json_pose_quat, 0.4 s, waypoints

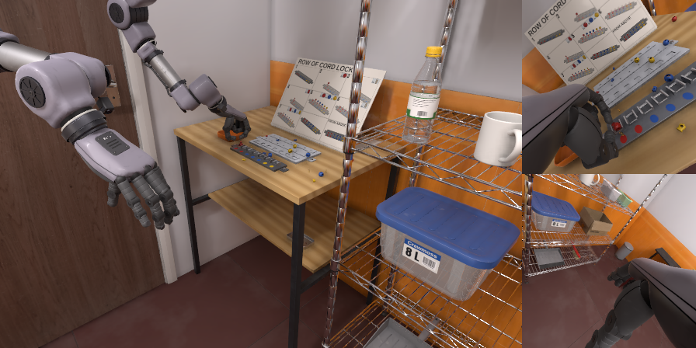R 167 -270 969, 0 0 -100, 100 0 0, 96, tips 15 -12 123, 26 105 124, 5 106 125, -16 106 122, -40 102 103. L 54 372 838, 0 0 -100, -51 -86 -1, 3, tips 16 -34 109, 22 -59 110, 5 -43 74, -11 -40 66, -27 -38 60. Base. Camera 524 -649 1273, -31 83 -45, 94 34 -1
{"right": {"position": [0.167, -0.270, 0.969], "rotation": [0.000, -0.707, -0.707, 0.000], "gripper": 0.096, "thumb": [0.015, -0.012, 0.123], "index": [0.026, 0.105, 0.124], "middle": [0.005, 0.106, 0.125], "ring": [-0.016, 0.106, 0.122], "little": [-0.040, 0.102, 0.103]}, "left": {"position": [0.054, 0.372, 0.838], "rotation": [0.003, -0.965, 0.262, -0.002], "gripper": 0.003, "thumb": [0.016, -0.034, 0.109], "index": [0.022, -0.059, 0.110], "middle": [0.005, -0.043, 0.074], "ring": [-0.011, -0.040, 0.066], "little": [-0.027, -0.038, 0.060]}, "base": [0.000, 0.000, 0.000]}

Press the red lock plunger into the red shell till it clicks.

{"right": {"position": [0.167, -0.271, 0.969]}, "left": {"position": [0.053, 0.372, 0.831], "rotation": [0.002, -0.965, 0.262, -0.002], "thumb": [0.015, -0.034, 0.109], "index": [0.021, -0.059, 0.110], "little": [-0.027, -0.038, 0.059]}}
